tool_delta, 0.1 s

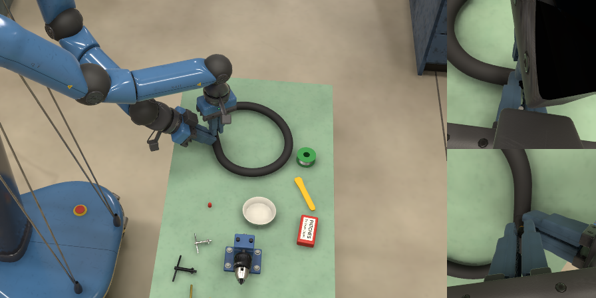R 13 1529 1308, 0 100 0, -90 0 -44, 9. L -5 1566 1306, 76 64 14, 19 0 -98, 8. Base. Camera 1599, 2 78 63, 100 -2 0

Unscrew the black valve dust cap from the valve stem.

R498501500500500448498 L500501501500500500492 B500500500
